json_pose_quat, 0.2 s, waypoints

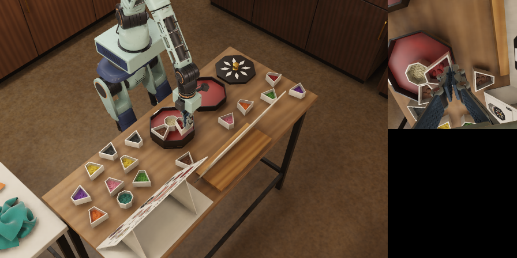R 456 -133 126, -1 0 -100, 100 0 -1, 2. Base. Camera 1196 -950 1479, -41 47 -78, 75 66 1
{"arm": {"position": [0.456, -0.133, 0.126], "rotation": [0.002, -0.706, -0.709, 0.001], "gripper": 0.002}, "base": [0.000, 0.000, 0.000]}

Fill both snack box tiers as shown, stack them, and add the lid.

{"arm": {"position": [0.456, -0.133, 0.110], "gripper": 0.000}}
